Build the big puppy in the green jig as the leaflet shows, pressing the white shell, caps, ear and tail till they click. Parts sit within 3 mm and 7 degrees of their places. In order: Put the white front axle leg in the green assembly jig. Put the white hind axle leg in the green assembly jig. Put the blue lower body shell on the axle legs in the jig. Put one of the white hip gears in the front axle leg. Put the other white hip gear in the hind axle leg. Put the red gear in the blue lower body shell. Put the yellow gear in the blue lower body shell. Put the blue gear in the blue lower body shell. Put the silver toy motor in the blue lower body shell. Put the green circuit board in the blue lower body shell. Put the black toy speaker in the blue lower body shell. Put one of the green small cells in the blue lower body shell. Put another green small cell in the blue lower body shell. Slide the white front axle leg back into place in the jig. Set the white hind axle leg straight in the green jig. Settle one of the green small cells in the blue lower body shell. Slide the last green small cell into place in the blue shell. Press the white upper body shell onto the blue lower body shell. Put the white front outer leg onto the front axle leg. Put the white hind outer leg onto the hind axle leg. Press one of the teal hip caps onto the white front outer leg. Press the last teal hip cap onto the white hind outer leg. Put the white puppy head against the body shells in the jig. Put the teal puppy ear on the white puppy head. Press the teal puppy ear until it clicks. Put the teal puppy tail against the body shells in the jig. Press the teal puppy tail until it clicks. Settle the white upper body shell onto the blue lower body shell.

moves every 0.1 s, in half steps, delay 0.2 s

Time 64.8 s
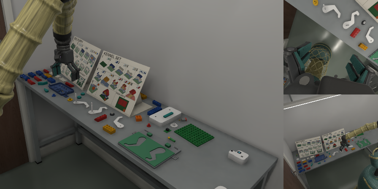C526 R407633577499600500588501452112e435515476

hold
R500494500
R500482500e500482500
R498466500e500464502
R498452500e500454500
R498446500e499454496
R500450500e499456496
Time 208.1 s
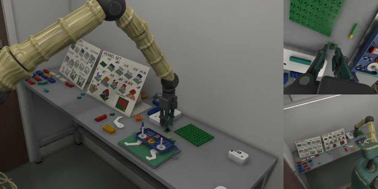C526 R538683555500600499428500430022e471534511

R498514500502500500500
hold
hold
R498498500500500500484
hold
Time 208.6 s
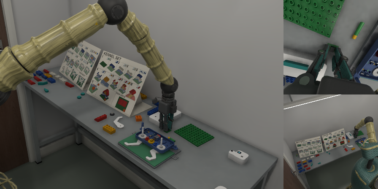C526 R538688555500600500428500430022e473538513

hold
hold
hold
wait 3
R500472500
R499448496
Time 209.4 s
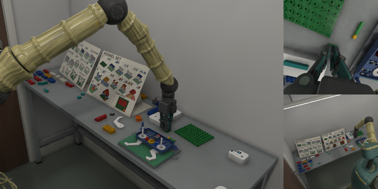C526 R538688555500600500428500430011e473538513

R495438479
R494444456
R494458430e493458442
R494476407e499464431
R494486399e501470432
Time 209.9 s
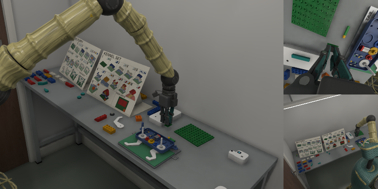C526 R537675548500600500428501430011e469528507

R492490401e500476436
R491496414e500482447
R494502426e501490457
R496506444e503496469
R496510462
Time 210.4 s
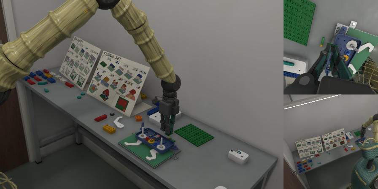C526 R535673523500600501429501430011e469520489

R497518478
R498520492
R500514498
hold
hold
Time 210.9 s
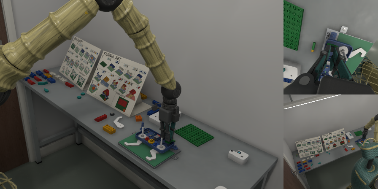C526 R535677515500600500428500430011e471522484

R498496500
hold
hold
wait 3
R498502500
R500506500
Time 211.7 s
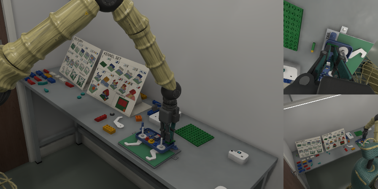C526 R535677515500600500428500430011e471522484

R500508502
R500510502
R498510500
R498510498
R498510498
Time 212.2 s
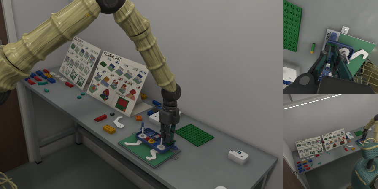C526 R535679515500600500428500430011e472523484

R498510500
R500508500
hold
R498498500
hold
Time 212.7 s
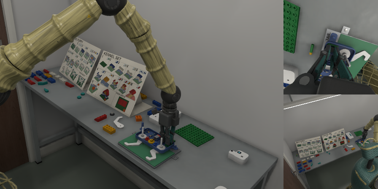C526 R535682515500600500428500430011e473525485

hold
hold
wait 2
R500498500500500500510
R500498500500500500504
hold
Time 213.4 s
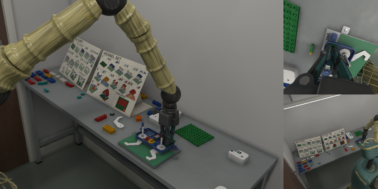C526 R535682515500600500428500430011e473525485

hold
hold
hold
R498476500
R498446500
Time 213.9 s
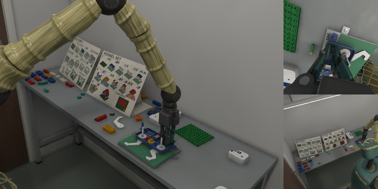C526 R535681515500600500428500430015e473524485

R495426503
R490426508500500500503
R478446521
R465472535498502500513e477476517
R451490554e475482534
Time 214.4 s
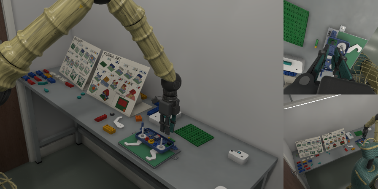C526 R534666516500600500428501430018e466515483

R438496569500502500512e469482552
R427498578
R425498578500500500508
R427504576
R427508578500502502504
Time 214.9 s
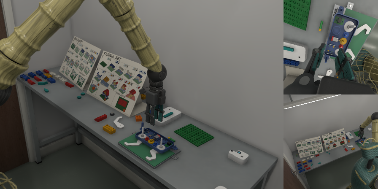C526 R518664534501600500427500431045e458509494

R429514577
R429516575502502500504e472502558
R427516576e472504558
R429518575500502500505e471508562
R431520577e469512562
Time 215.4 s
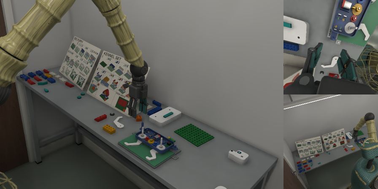C526 R498668555501600500426500432058e448508513

R431522577500500502503e465512563
R429522575502500502500e463514562
R431520575502502500504e462514560
R436518570
R442516562
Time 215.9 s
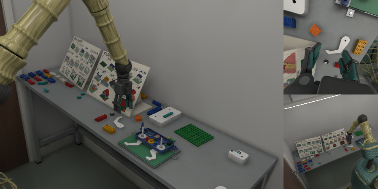C526 R479674576500600500426500433069e438511531

R454514549
R469508534
R484504518
hold
hold
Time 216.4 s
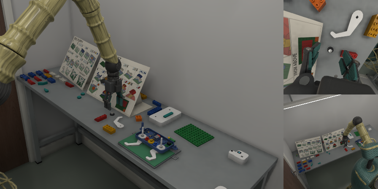C526 R466677590500600500425500434071e428514545

hold
hold
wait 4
R500500498
hold
hold
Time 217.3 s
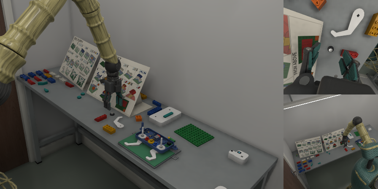C526 R466677590500600500425500433071e428514545

R500500500
hold
R498502500500500500479
R493508506500492500500
R486516511500482500461
R485520514500480500500
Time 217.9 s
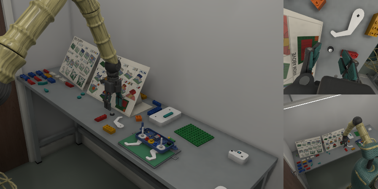C526 R466678590500600500426500433057e428514545

R486520511500482500500
R489526507500488500500
R493532506500492500500
R497532503
R500524500
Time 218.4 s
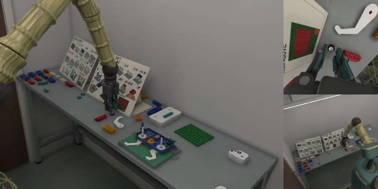C526 R462685593500600500437500423027e430518548

R500512500
hold
hold
R500500498500500500481
hold
hold
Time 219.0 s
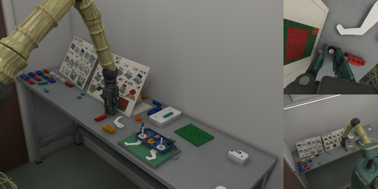C526 R462689593500600500438500422027e431522550

hold
hold
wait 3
R498472500
R502446498500498500500
R518438480500488500500e509456449
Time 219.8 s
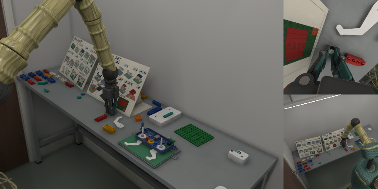C526 R462689593500600500438500422015e431522550

R537444457500478500500
R555458436500466502500
R565472424498458502500
R570478419498456500500
R570480421500456500500
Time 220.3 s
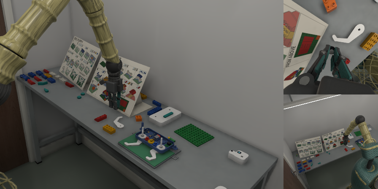C526 R470675585500600500451500413015e436512535

R570482421500456500500
R572482418500456498500e555498399
R570480421500456498500
R570480419498456500500
R572482418498456500500
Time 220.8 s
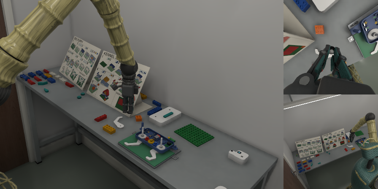C526 R490669562500600501492501400015e453510508

R570484421500456498500
R572486420500456498500e538520393
R572488420498456498500e537528391
R572494420500456500500e532532396
R569498423500458500500e527534408
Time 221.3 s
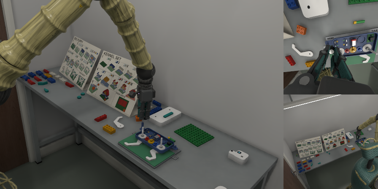C526 R510665540500600501533501406015e465513478

R557500436500464498500e520532424
R546502449498470498500e516528443
R531508464498480498500
R518520480500488498500
R508542492
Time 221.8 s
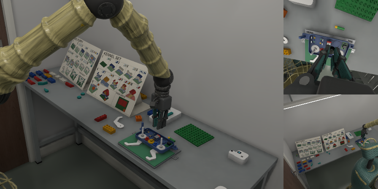C526 R527665520499600500565501424015e472523453

R503558497
R500556500500500500500e522532516
R498540500e516524507
R498518500e507510505
Re502502502
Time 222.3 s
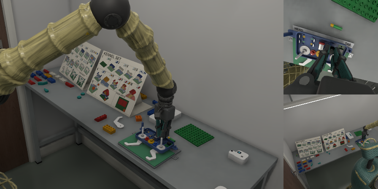C526 R530678517499600500569500428015e478531454

hold
hold
hold
hold
hold
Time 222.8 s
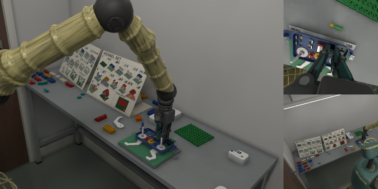C526 R530679517500600500569500428015e478531455

hold
hold
hold
hold
R494496501
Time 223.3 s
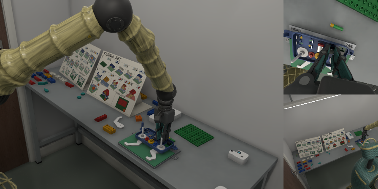C526 R530679517500600500569500428015e478532455

hold
hold
hold
hold
hold
